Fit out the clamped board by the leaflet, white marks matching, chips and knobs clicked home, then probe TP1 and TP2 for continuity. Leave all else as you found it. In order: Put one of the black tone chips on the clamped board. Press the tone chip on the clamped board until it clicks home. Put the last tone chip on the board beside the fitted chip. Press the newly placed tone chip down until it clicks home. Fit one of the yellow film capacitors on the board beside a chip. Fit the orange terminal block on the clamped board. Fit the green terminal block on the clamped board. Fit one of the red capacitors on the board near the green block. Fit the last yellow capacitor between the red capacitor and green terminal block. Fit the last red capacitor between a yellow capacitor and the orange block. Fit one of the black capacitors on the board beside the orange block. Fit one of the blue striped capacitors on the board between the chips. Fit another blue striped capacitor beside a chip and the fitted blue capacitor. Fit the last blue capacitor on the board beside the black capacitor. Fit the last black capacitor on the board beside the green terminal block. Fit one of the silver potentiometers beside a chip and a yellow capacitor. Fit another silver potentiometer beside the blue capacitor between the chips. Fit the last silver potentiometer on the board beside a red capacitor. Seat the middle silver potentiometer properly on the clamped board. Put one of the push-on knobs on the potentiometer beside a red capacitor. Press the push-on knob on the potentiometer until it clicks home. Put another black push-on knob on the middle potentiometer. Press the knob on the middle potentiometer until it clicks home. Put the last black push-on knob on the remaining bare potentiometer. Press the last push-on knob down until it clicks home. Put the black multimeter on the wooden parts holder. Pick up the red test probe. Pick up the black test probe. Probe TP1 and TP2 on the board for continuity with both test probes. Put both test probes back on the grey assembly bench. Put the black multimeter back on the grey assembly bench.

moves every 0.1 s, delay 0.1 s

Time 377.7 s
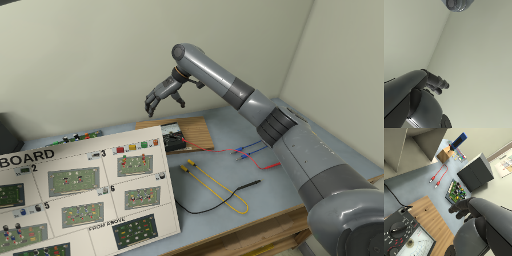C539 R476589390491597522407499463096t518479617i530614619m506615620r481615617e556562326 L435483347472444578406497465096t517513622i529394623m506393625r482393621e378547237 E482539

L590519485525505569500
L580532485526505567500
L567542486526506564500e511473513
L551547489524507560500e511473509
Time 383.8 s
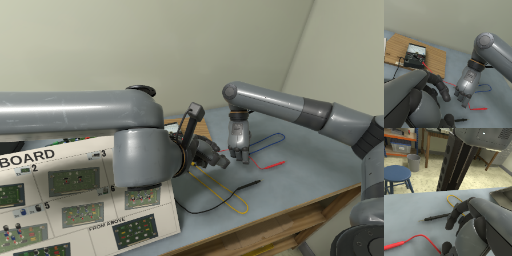C539 R551612349532595503465515408010t517528608i526565608m506544575r487541567e600556308 L522576316583555512535466413011t517473608i526434609m506456575r487460567e404526271 E482539

R539498499497483494500e507480493 L527543512500496516500
R538497500498483494500e508482491 L528541514500496517500
R536497500499484494500e507485492 L530538516499496518500
R531498500499486495500e508488490 L531535516498495518500
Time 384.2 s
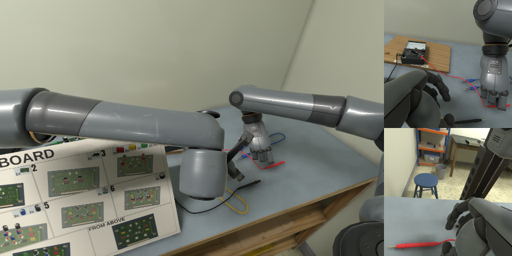C539 R568611350538592510491514401010t517528608i526565608m506544575r487541567e603547305 L533595322566573515546475415011t517473608i526434609m506456575r487460567e426528285 E482539

R524498499499489496500e506494493 L530530514497495517500
R516498499499493497500 L527524510497496515500
R507499500500496499500 L522517507498498512500
L515511503499499508500
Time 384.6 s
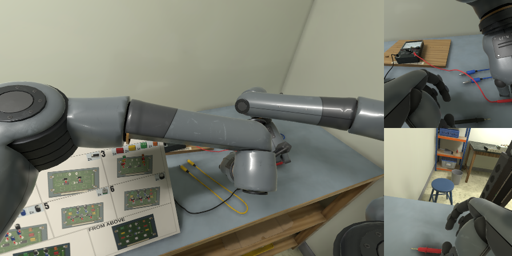C539 R577610350541590515506513401010t517528608i526565608m506544575r487541567e606544302 L544608327546588515557484419011t517473608i526434609m506456575r487460567e452532290 E482539

L506504501
L501501500500499501500
hold
L500499500
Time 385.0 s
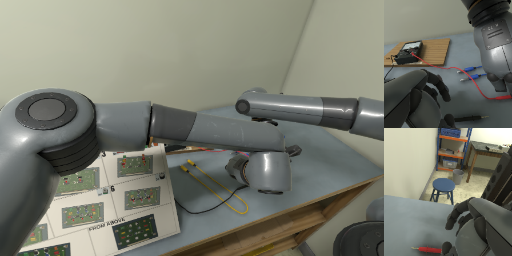C539 R577610350541590515507514401010t517528608i526565608m506544575r487541567e606544302 L547611328541590515558487420011t517473608i526434609m506456575r487460567e460534289 E482539

hold
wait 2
L500499501
hold
hold
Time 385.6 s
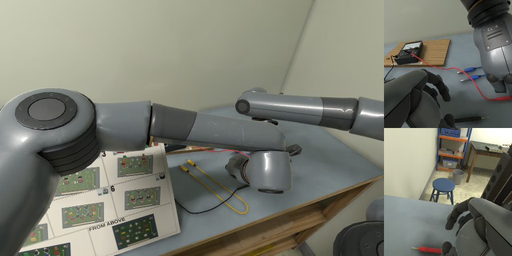C539 R577611350541590515507514401010t517528608i526565608m506544575r487541567e606544302 L547610328541590515558487420011t517473608i526434609m506456575r487460567e460534289 E482539

hold
R497509501 L502510500
R495520502500501499500 L504521501
R497528502 L504529501e507521502
R498530501 L502530501e502528503
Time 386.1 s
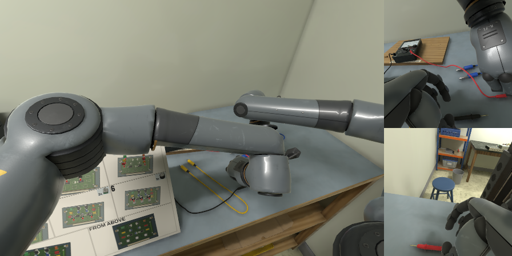C539 R576615350541590515506514401010t517528608i526565608m506544575r487541567e605547303 L548614328541590515558487420011t517473608i526434609m506456575r487460567e462537290 E482539

R500525500 L500526499e499530503
R500518499 L499520499e496527502
R499512499 L500514499e497520501
R499509499 L500510499e498515500
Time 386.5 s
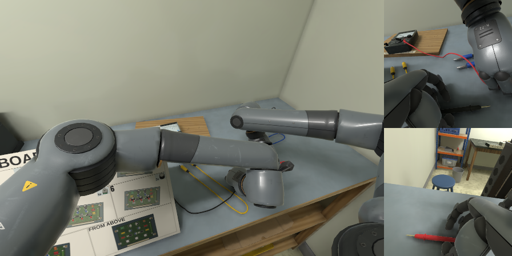C539 R576625350542590515506513401010t517528608i526565608m506544575r487541567e604551305 L549626328541590514558486420011t517473608i526434609m506456575r487460567e462549290 E482539

R501508500 L500507500e498511500
R501507500r500499500 L500508499e497509500
Le498507500
Ri500501501 L500507499499500500500
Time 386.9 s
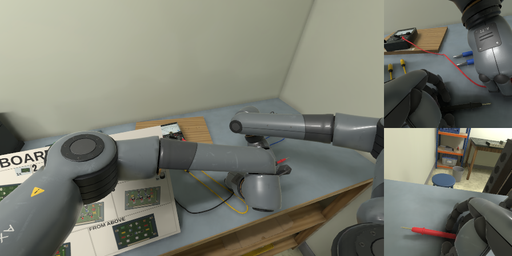C539 R576629351542590515506514401010t517528608i526564608m506544575r487541567e603553306 L549628329541590516558487420011t518473607i526435608m506456575r487460567e461553291 E482539

R500503501
Li500499502r500499500
Ri500502502 Li500499503
hold
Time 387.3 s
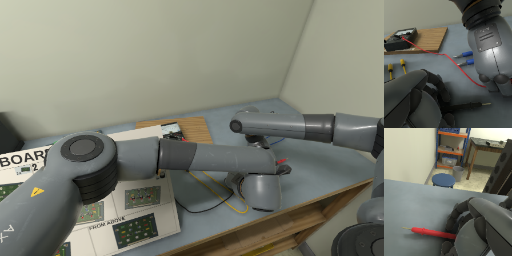C539 R576628351542590515506514401010t517528608i526564608m506544575r487540567e603552306 L549628329541590516558487420011t518473607i526435607m506456575r487460567e461553291 E482539

R500504501
R500506501i500503502r500501500 Lt499500500i500498503
L501507498
Rm500500499 Li500498504
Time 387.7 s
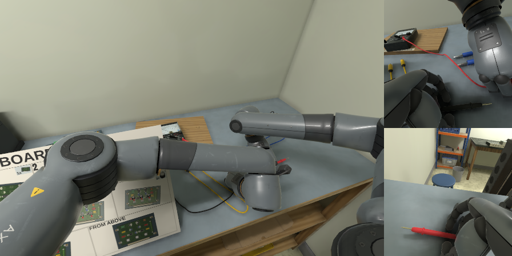C539 R576628351542590515506514401010t517528608i526564608m506544575r487540567e603553306 L549628330541590516559488420011t518473607i526436608m506456575r487459567e461553291 E482539

Lt499500501
Lt500500501
Ri500504503
Rm500500501 Lt501500500i500497503
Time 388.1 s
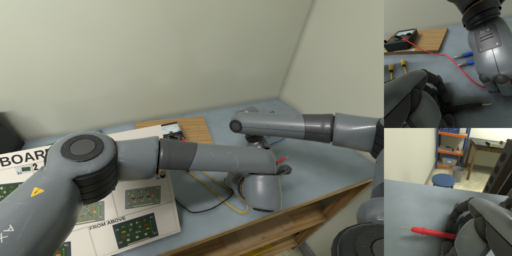C539 R576628351542590515506513401010t517528608i526564608m506544574r487541566e603553306 L549627330541590516559488420011t517473608i526436609m506456575r487459567e461553291 E482539

hold
Rt500501500i500502503 Lt501499499i500500502
R500505501t500505500i500497501 L501506499t500495499i500505500
R500503501i500496501 L501503499t500495500
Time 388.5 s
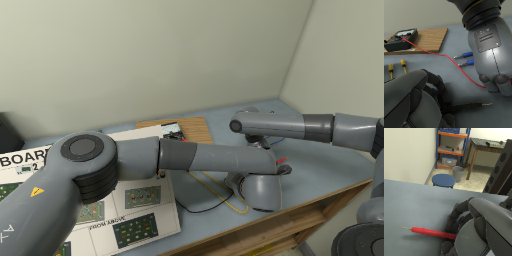C539 R576628351542590515506513401010t517528608i526564608m506544575r487541567e603553306 L549627329541590517559488420010t518472608i526436609m506456575r487459567e461553291 E482539

R500502501i500496500 L501502499i500505500
Ri500495500 Li500505500
Ri500495500 L501501499i500505500
Rt500501500 Lt500498500i500505500
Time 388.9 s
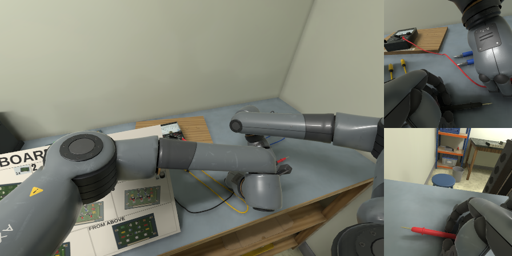C539 R576628350542590515506513401003t518533607i525560608m506544575r487541567e603552306 L549627329541590515559487420003t518468608i525441609m506456575r487459567e461553291 E482539

Rt500502500i500496500 Lt500497500i500505500
Rt500503500i500496500 Lt499497500i499505500
Rt499504500i499495500 Lt500496500
Rt499500500i500499500 Lt500500499i500501499
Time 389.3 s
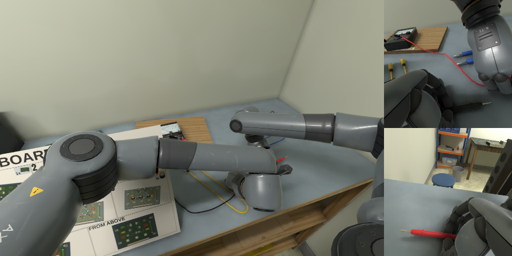C539 R576628351541590515506514401000t518534607i525555609m506544575r487541567e603552306 L549627328541590515558486420000t518465608i524447609m506456575r487459567e461553291 E482539

Rt500503499i500497498m500500498r500500499 Lt500498498i500502497m500500498r500500498
R500502500t500504499i500496498m500500497r500500497 Lt500497498i500503497m500500497r500500497
Li500503499
Rt500504499m500500497r500500497 Lt500498500i500502500m500500497r500500497
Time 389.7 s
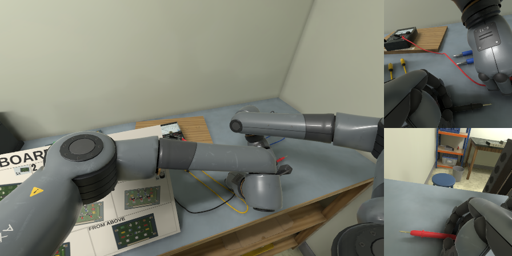C539 R576628351542590515506514401000t518534607i525554609m506544573r487541566e603552305 L549628328541590515558486420000t518465607i524447608m506456573r487459565e461553291 E482539

Rm500500497r500500497 Lm500500497r500500497
Li500502499m500500497
Rm500500497r500500497
hold
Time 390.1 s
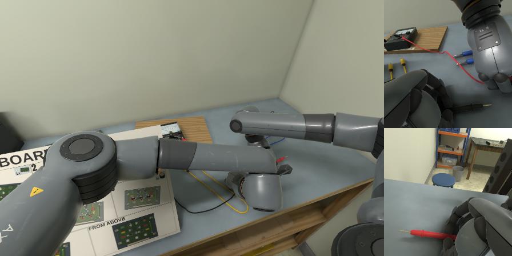C539 R576628351542590515506514401000t518534607i524553609m506544570r487541562e603552306 L549627328541590515558486420000t518465607i524448609m506456570r487459562e461553291 E482539

Rm500500497r500500497 Lt500497499m500500499r500499499
Li500503498
Rm500500497r500501498 Lt501496499m500500498r500499499
Li500504498m500500498r500500498
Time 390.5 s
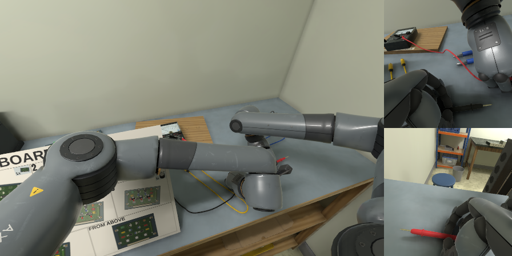C539 R576628351542590515506514401000t518534607i524553609m506544567r487541559e603552306 L549627328541590515558486420000t518465607i524448609m506456568r487459561e461553291 E482539

Lm500500498r500500498
Lt500496499m500500498
R500499500 L500499501
R500495500 L499495501
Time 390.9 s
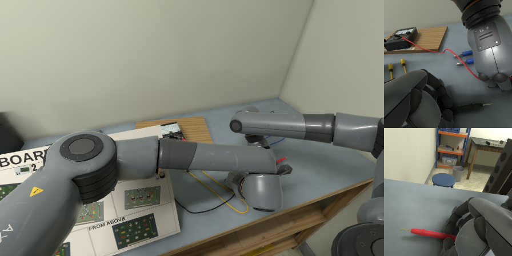C539 R576628351542590515506514401000t518534607i524553609m506544565r487542558e603552306 L549627328541590515558486420000t518465607i524448609m506456566r487458559e461553291 E482539

R500488500 L495489499i500503498
R499478500t500503499i500498499m500500502r500500501 L488483496t501498499i500502498m500500501
R498479499 L480477498501497502500m500500502r500500501
R498489499m500500503r500499502 L472471505502492505500r500500502
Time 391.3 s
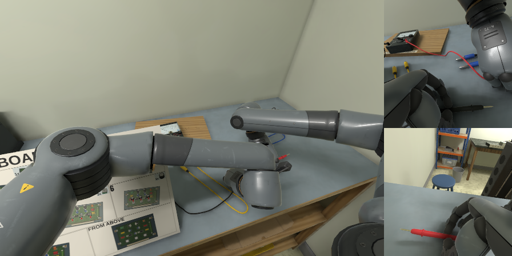C539 R576623350542590515506514401000t517534608i524553609m506544565r487542558e604550304 L546623328541590515559486420000t517465607i524448609m506456565r487458559e457550291 E482539

L468467511503489507500m500500502
L466465514503488508500
L464464515503487508500t501497499i500503499
L463464516503488508500
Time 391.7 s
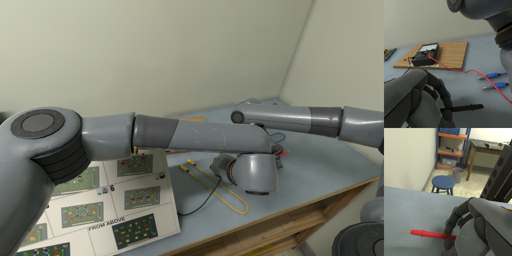C539 R576620350542590515506514401000t517534608i524553609m506544568r487541560e604549304 L533610331530592523570495429000t517465607i524447609m506456568r487458560e451541291 E482539

L463465518502488509500t501496499i500504498m500500499r500500499
R500500500 L464466520502488509500m500500498r500500498
L464466522503489510500e492483496
L465468523503490510500m500500498
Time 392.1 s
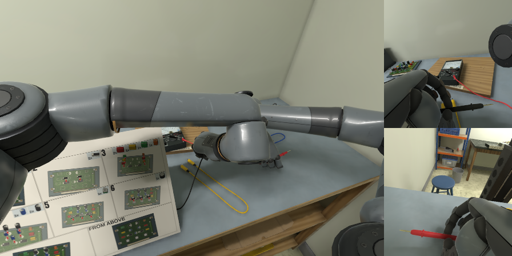C539 R576620350542590515506514401000t517534608i524553609m506544568r487541560e604549304 L516594339514594531581507442000t517465608i524448609m506456567r487458560e447531290 E482539

L465469524503490510500t501496498
L465471526503490510500e502477492
L465472528503491510500t501497499i500503498m500500501e506478493
L466473531504492511500m500500502r500500501
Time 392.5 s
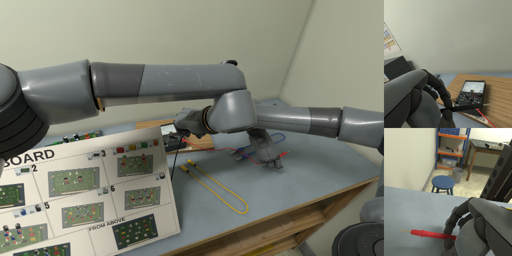C539 R576621350542590515506514401000t517534608i524553609m506544568r487541560e604549304 L500581350496593536587521455000t517465608i524448609m506456565r487458559e445524287 E482539

L466476533504494511500r500500502
L465479534504495511500m500500502
L466481536504496512500
L467485537505497512500
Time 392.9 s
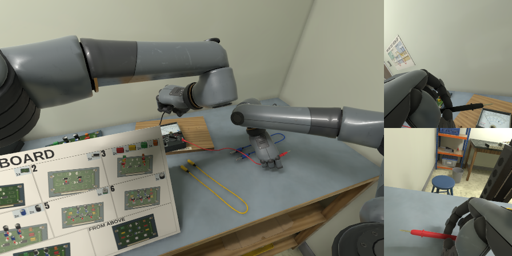C539 R576621350542590515506514401000t517534608i524553609m506544568r487541560e604549304 L484571364477589539586537466000t517465608i524448609m506456567r487458560e447519285 E482539

R493493500499503501500 L467489538506500512500i500504498
R479482501499509503500 L466493539506502512500t501496499m500500499r500500499
R466475502499513505500e488491511 L465499539506505512500t501496498m500500498
R459474502498516506500e484488514 L464505538507508511500r500500498
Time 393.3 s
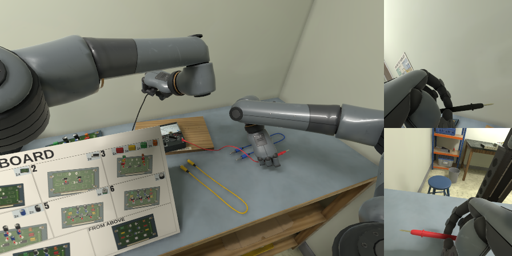C539 R572617350540591512500513401000t517534608i524553609m506544568r487541560e603549306 L469565381461581544579554471000t517465608i524448609m506456568r487458560e450521286 E482539

R457476502499518506500e484493514 L461511535507512510500m500500498
R457477502499519506500e486495511 L458517530506515509500
R458478502500518506500t501504499i500497499 L456522521505517507500
R458479502500518506500i500497498 L454526511503518504500
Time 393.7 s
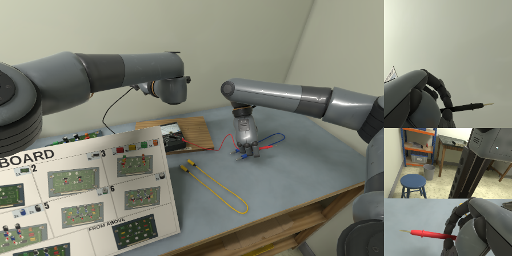C539 R554607351534594500474510404000t517534608i524553609m506544568r487541560e596545311 L452568396457570557564569465000t517465608i524448609m506456566r487458559e443525287 E482539

R459480502501519506500t501505498m500500499r500501499 L452528501500518502500
R460481503501519506500i500496498m500500498 L452529494497516501500
R461482504501518505500r500501498 L453527488494513500500
R461483505502518505500 L453524484492511500500
